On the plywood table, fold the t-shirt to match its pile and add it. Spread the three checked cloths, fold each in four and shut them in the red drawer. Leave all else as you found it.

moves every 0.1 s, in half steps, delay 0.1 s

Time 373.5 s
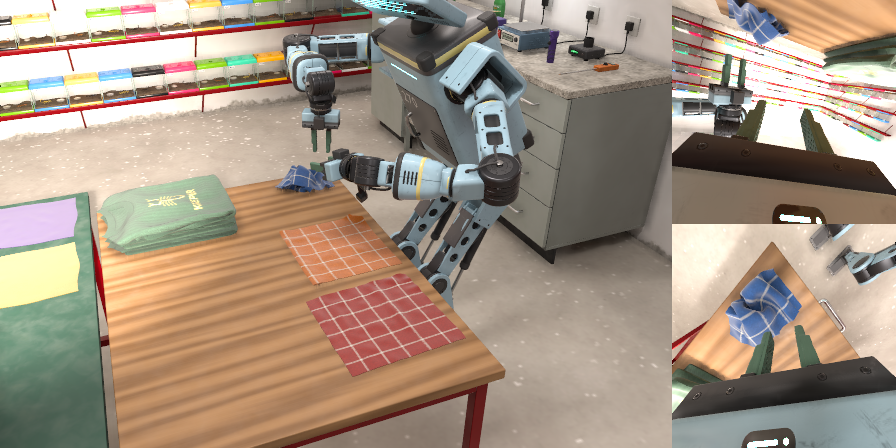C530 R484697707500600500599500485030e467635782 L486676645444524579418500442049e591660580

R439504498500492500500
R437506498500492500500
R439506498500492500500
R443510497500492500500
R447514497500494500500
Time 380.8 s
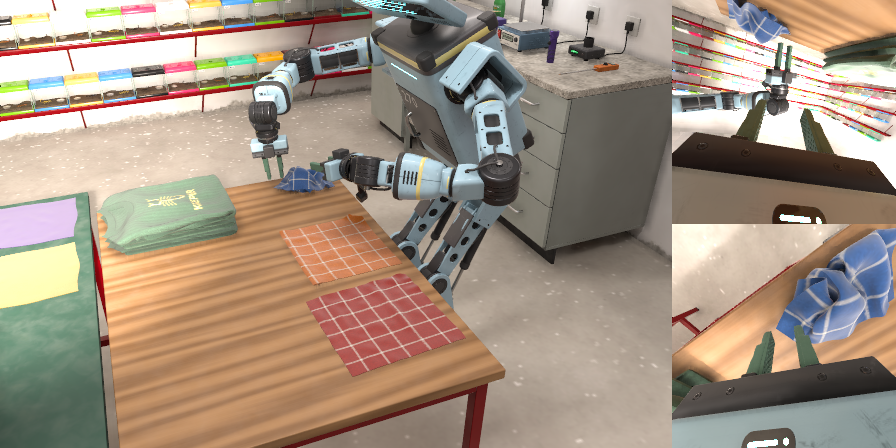C530 R449719705514599500599486501029e468648775 L486676645444524579418500442049e591660580

R500526500
R500526500
R500520500
R500516500
hold
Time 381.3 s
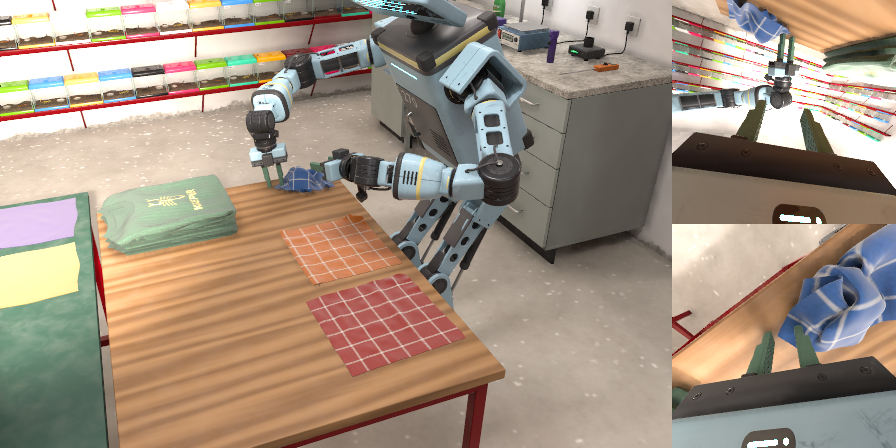C530 R449725705516599500599484501029e469651774 L486676645444524579418500442049e591660580

hold
hold
R500506500501500508500
R500508500500500514496
R502508500
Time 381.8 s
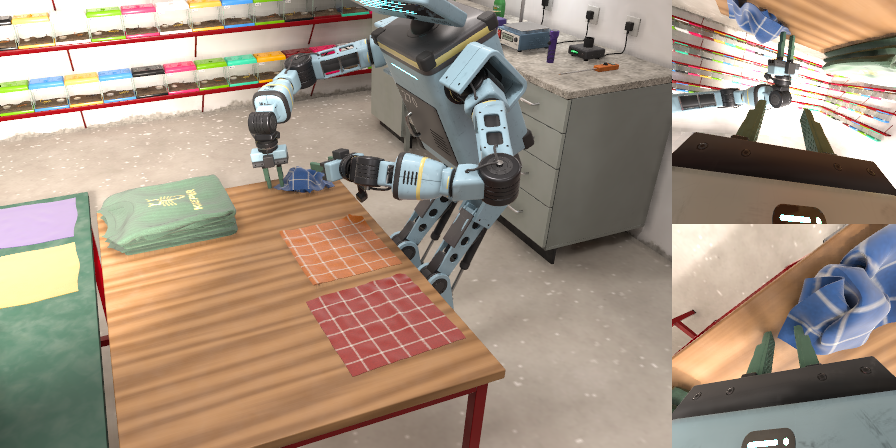C530 R449726705510599500599490500025e469651775 L486676645444524579418500442049e591660580

R504506501500500500496
R504506501
R504506501501500496494e499496496
R506506501
R504506501501500496497
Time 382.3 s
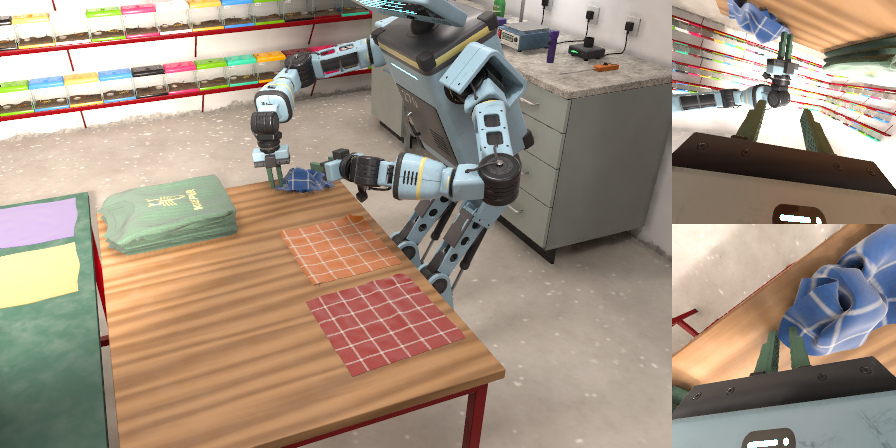C530 R450726705512599500599488500015e469650775 L486676645444524579418500442049e591660580

R506506501501500494500
R506506501501500492496
R506506501500500490500
R506506501500500490497
R506506501
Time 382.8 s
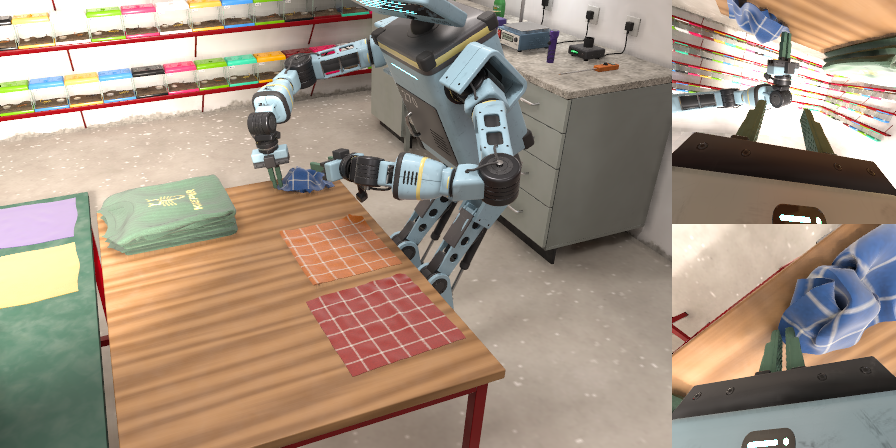C530 R451726705519598500598481500000e469652774 L486676645444524579418500442049e591660580

R506508501501500496500
R507508503
R507506503
hold
hold
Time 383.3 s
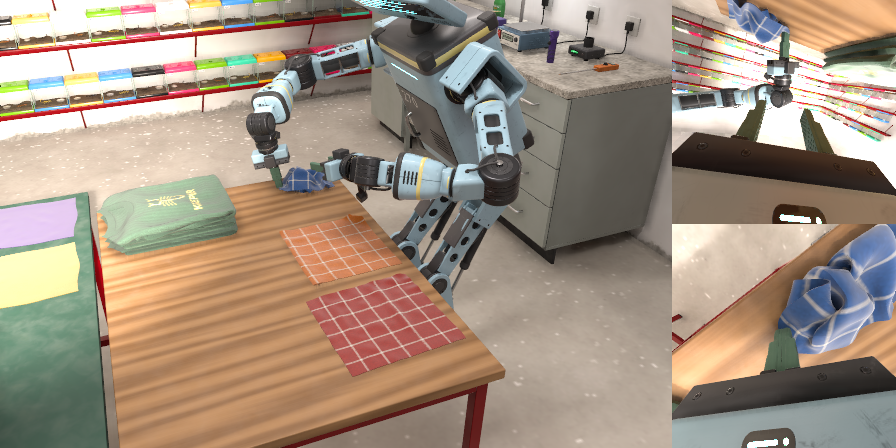C530 R452726705521598500598479500000e469652774 L486676645444524579418500442049e591660580

hold
R504498501501500504506
R504486501499500506509
R502470500500500510500
R502460498500500512513
R503458495500500512500
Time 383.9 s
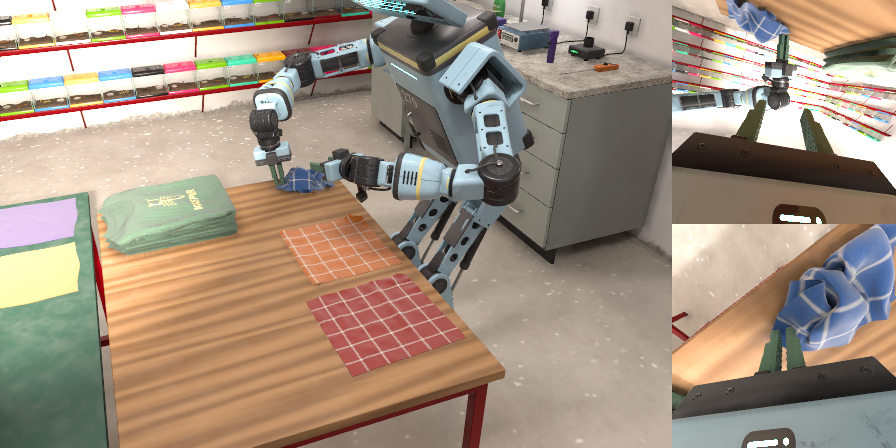C530 R453721704515599500599485500015e468648776 L486676645444524579418500442049e591660580

R505458495500500514512
R505456495500500514500
R505460495500500512507e497470505
R505466495500500510500e496472503
R506476497499500508500
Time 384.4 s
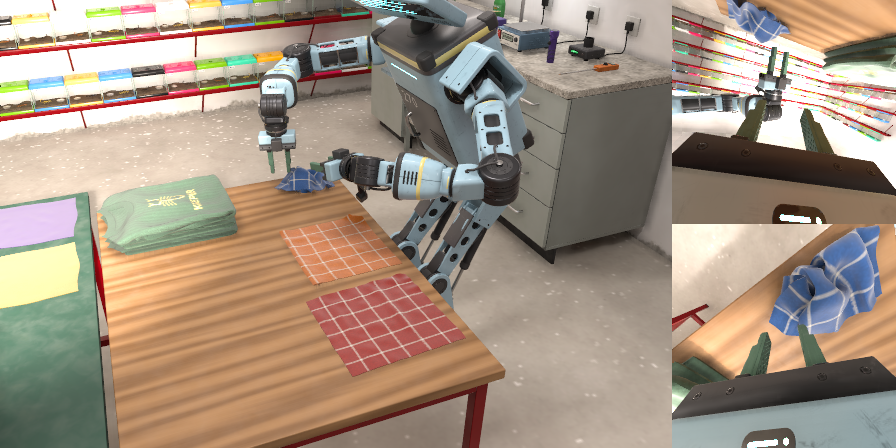C530 R454710703503600500600497500040e467641778 L486676645444524579418500442049e591660580

R502488500501500504500
hold
hold
hold
R500500498500494500500
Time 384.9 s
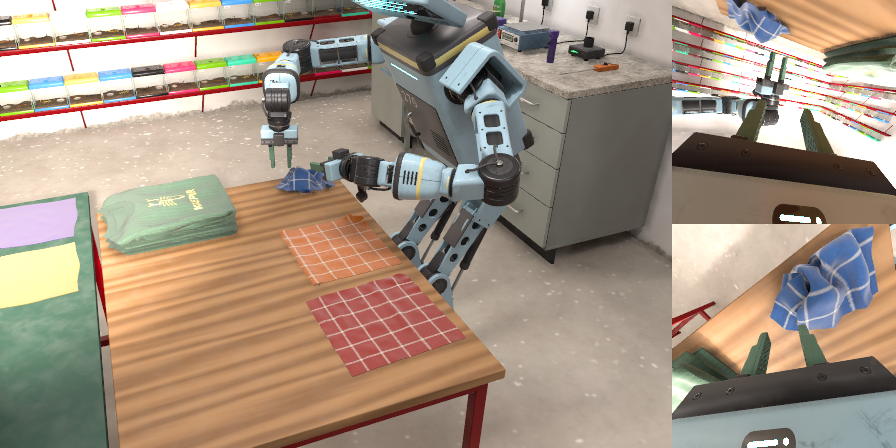C530 R455708703500600500600500500040e467640778 L486676645444524579418500442049e591660580

R500500498500488500500
R498502498502482498500
R495506497502476498497
R495508497502472498500
R497510496502472498497
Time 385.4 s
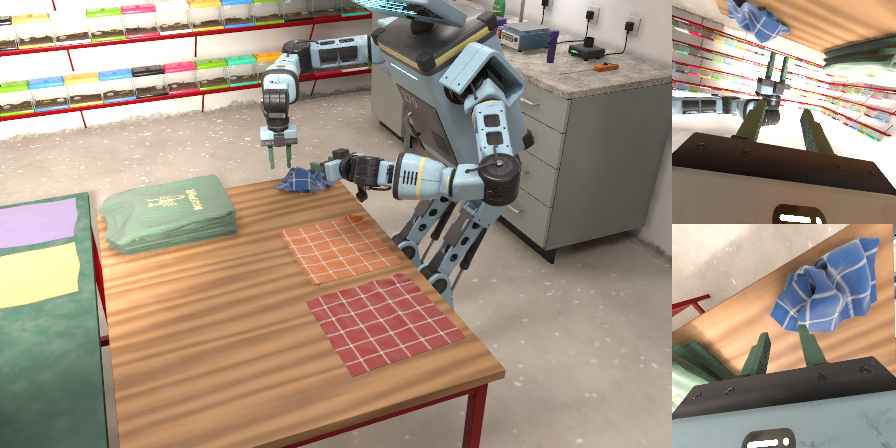C530 R454708702501600501599499516037e467641777 L486676645444524579418500442049e591660580

R497512496502472498500
R498514498501470496500
R498516498501470496500
R498518498502470498500
R498520498502472498500e500502490
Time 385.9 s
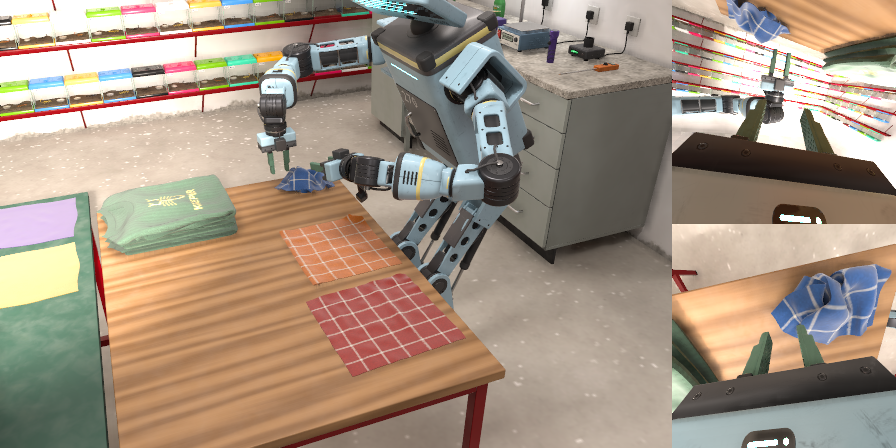C530 R453711702504600502591495540036e467643775 L486676645444524579418500442049e591660580

R498520498502472498496
R500518498500472498500
R500520500500474498500
R500526500500484498500
R500530500
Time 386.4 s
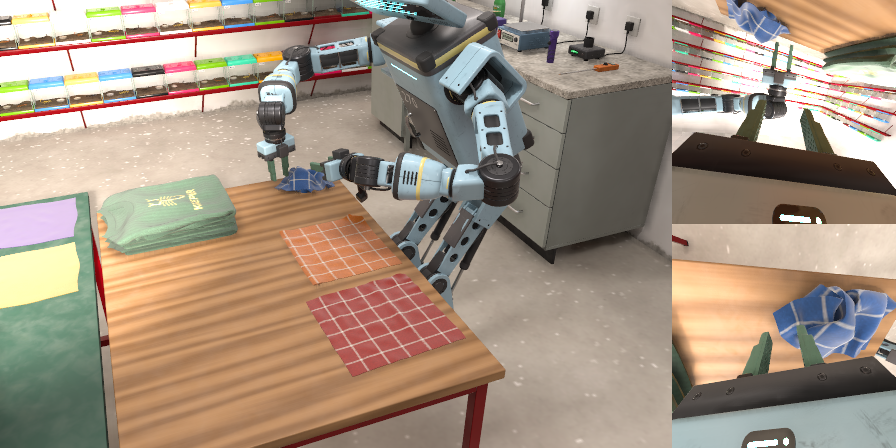C530 R453717701505600504577493564036e468645772 L486676645444524579418500442049e591660580

R500532500
R500530500
R500524500
R500516500
R500510500
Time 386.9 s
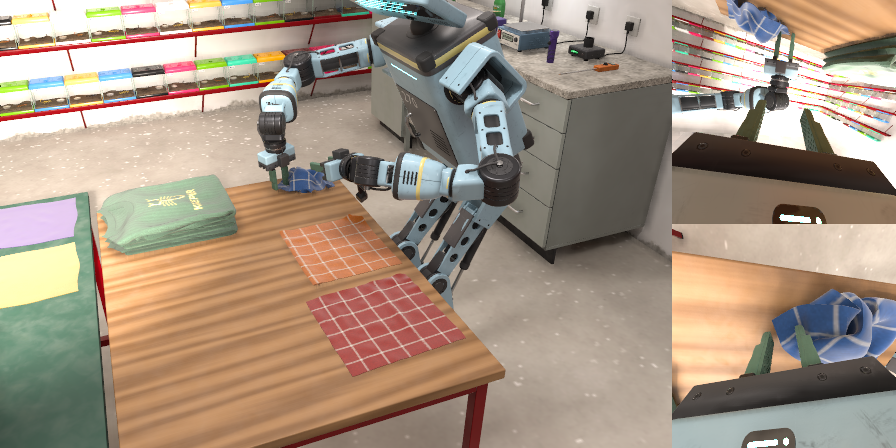C530 R453725701506600504576493565032e469649771 L486676645444524579418500442049e591660580

hold
hold
hold
R502502502500500500495
R503502504500500500490
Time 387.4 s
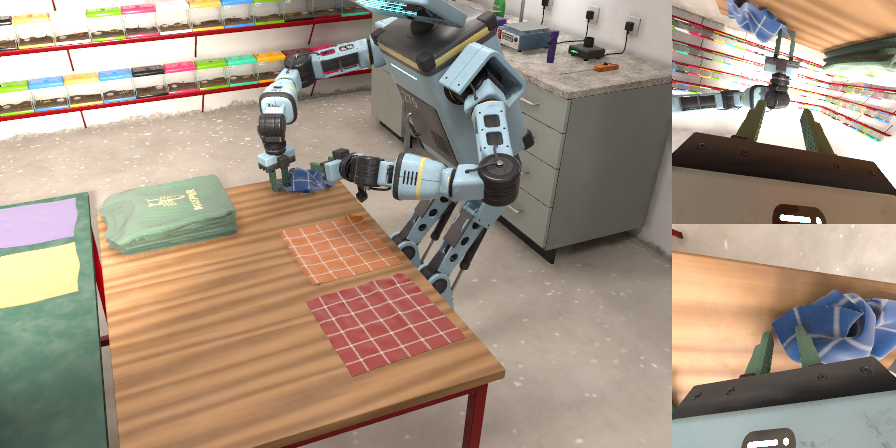C530 R453726701506600504576493565027e469650771 L486676645444524579418500442049e591660580

R503502506
R505502505500500502493
R505502505
R505502503500500500496
R505502503
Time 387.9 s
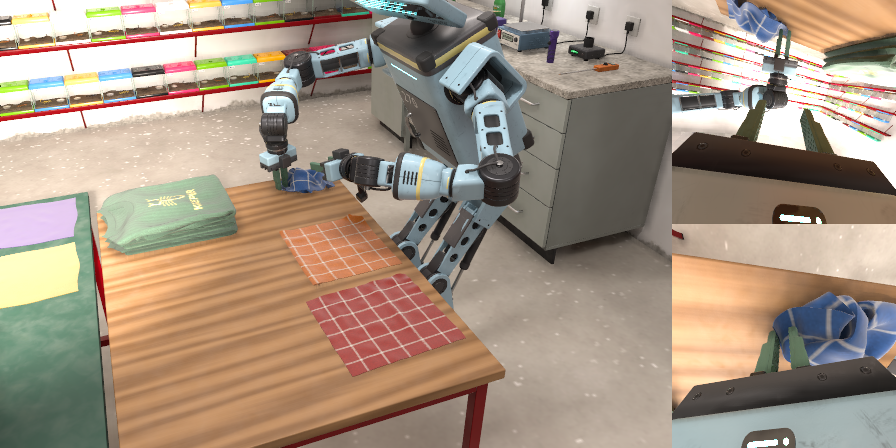C530 R454725702505600504576493565011e468649772 L486676645444524579418500442049e591660580

R505504505502500500495
R505502505
R505504505
R505504505
R505504505
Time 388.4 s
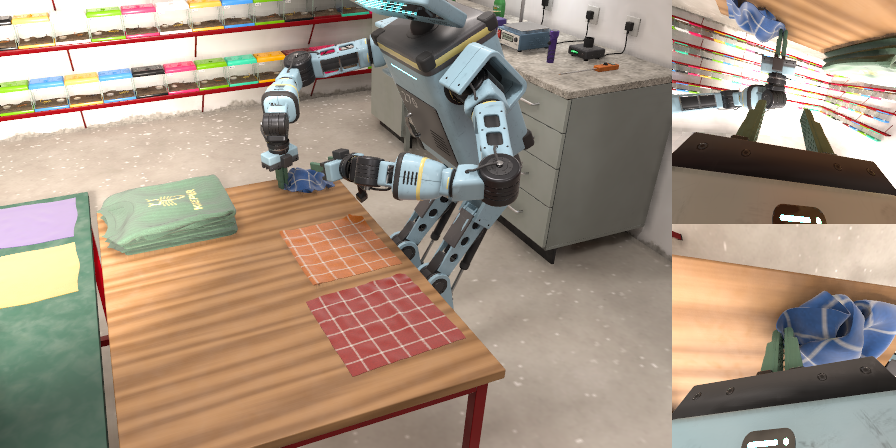C530 R455725703505600505576493565004e468649773 L486676645444524579418500442049e591660580

R503504506
hold
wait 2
R502496502498500500500
R504486501498502502500
R504472499497502507500e498478511
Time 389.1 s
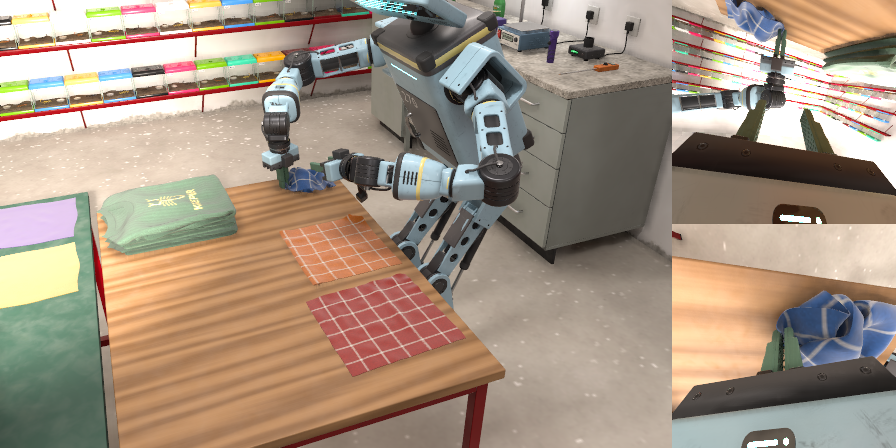C530 R456725704505600504576493565004e468649774 L486677645444524579418500442049e591660580

R506460497495502507495e496472513
R508456497495502507500e496472515
R508456497495502509500
R505450495495502509500
R505452495495504509500
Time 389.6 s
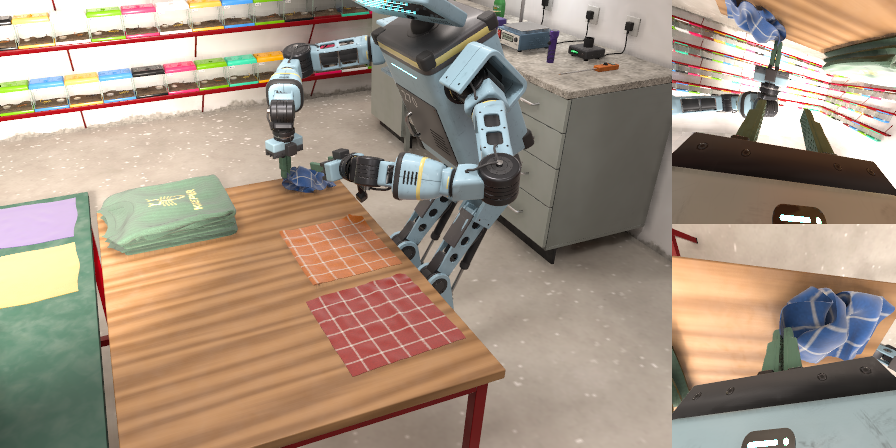C530 R458714703497600500578502563002e467642778 L486676645444524579418500442049e591660580

R505452493493504509500
R505454493493504509500
R505452493493504509500
R505452491493504507500
R505452491491506508500e499472506
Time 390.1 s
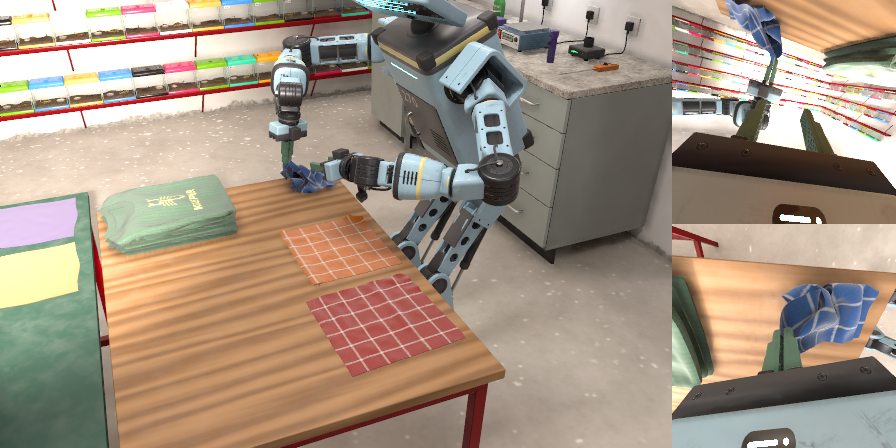C530 R459700701489599495579512560002e467636781 L486676645444524579418500442049e591660580

R505458491493506507500
R503472495495502505500
R500490498498500502500
hold
hold
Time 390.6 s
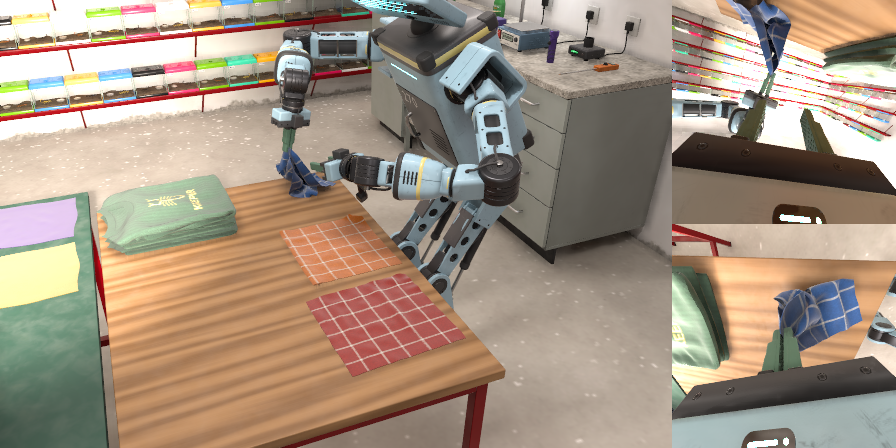C530 R460693700484598491580518557002e467632782 L486676645444524579418500442049e591660580

hold
R502500500
hold
hold
hold
R501480496497502505500
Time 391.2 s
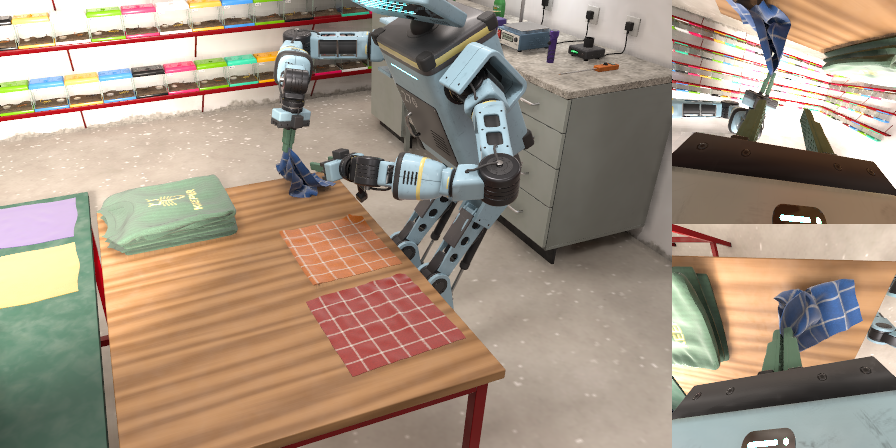C530 R460693700484598491580518557002e467632782 L486676645444524579418500442049e591660580

R503460491493506507500
R502450489491506510500
R503452491493504509500
R501452492491504510500
R498452490490504512500
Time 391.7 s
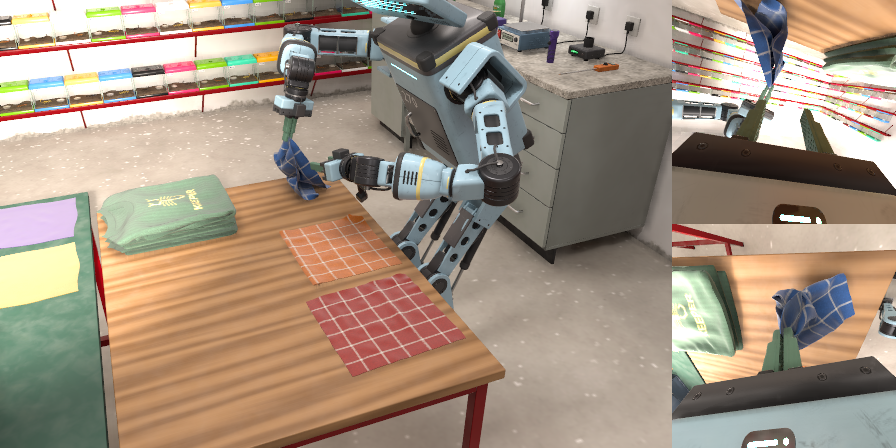C530 R460682698477596486581527552002e467628782 L486676645444524579418500442049e591660580

R496450488490504512500e503474504
R498450488492504512500e504468497
R496452488492504512500
R496452488490504512500
R496450490490504512500
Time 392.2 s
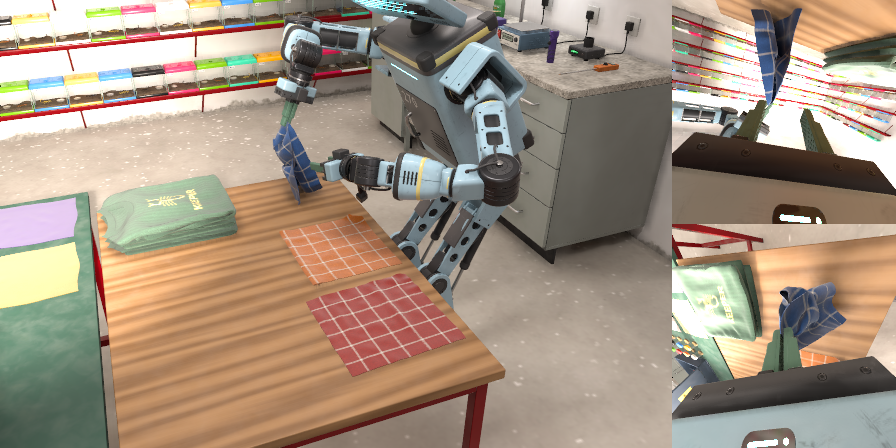C530 R459668694464591478579542546002e468620783 L486677645444524579418500442049e591660580

R494450491492504512500
R494452489491504510500
R494452489490504512500
R494450491490504512500
R494450491489502510500
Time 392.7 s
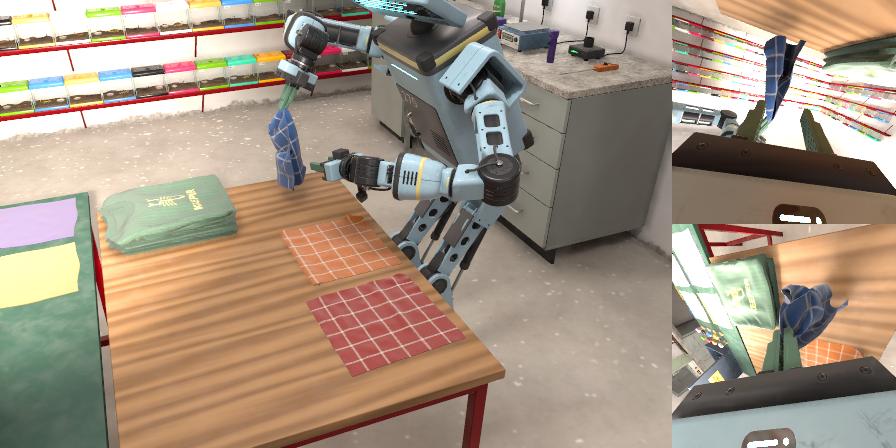C530 R458654691454584472575553539002e469615782 L486676645444524579418500442049e591660580

R492450491491502510500e507474503
R492452491491504510500
R492450491489504510500
R492450491490502512500
R493452495491502510500 L500500500
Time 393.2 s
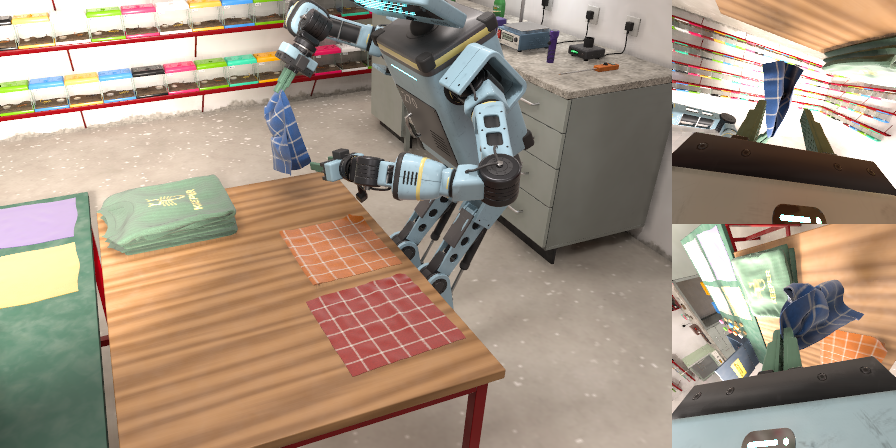C530 R456642689447578467571562532002e470610783 L486676645444524579418500442049e591660580

R497450494493502507500
R497450496495502507500
R500452498497502505500
R500452498496502503500
R498452498496502503500e510472498
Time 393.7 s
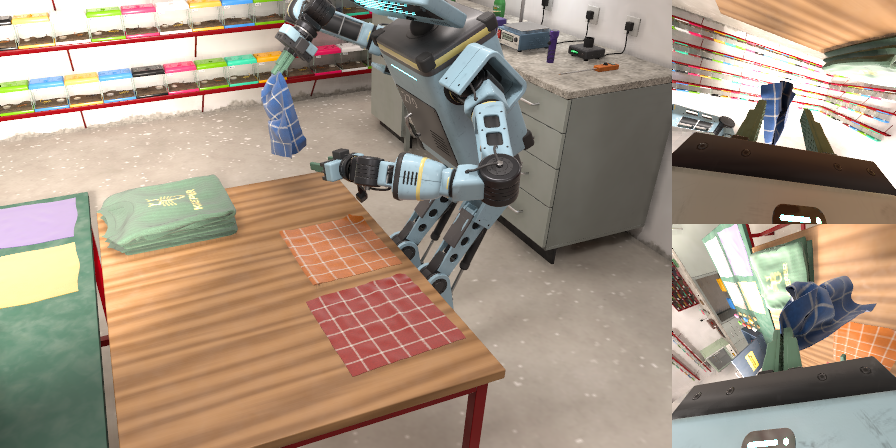C530 R455627688442573464568568528002e472604782 L486676645444524579418500442049e591660580

R498452498
R500450498498500502500
R500458498498502502500
R500456500496502503500
R500466500
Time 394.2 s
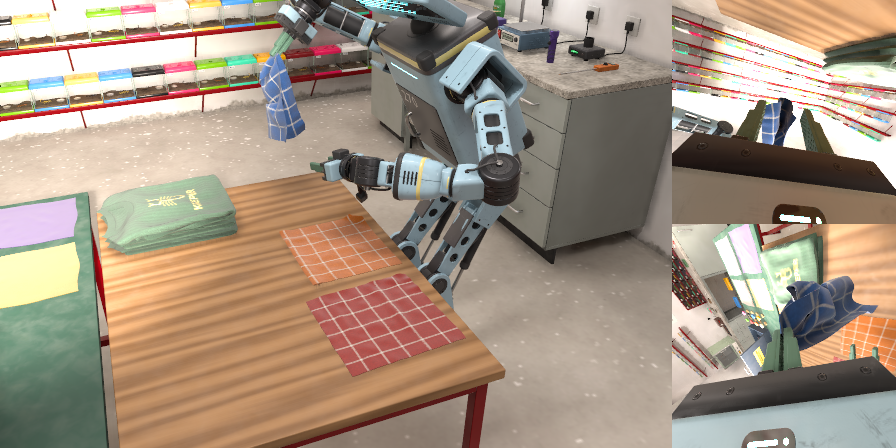C530 R455614688440571463567570525002e475597781 L486677645444524579418500442049e591660580

R500478500498500502500
R500490500
R500496500
hold
hold
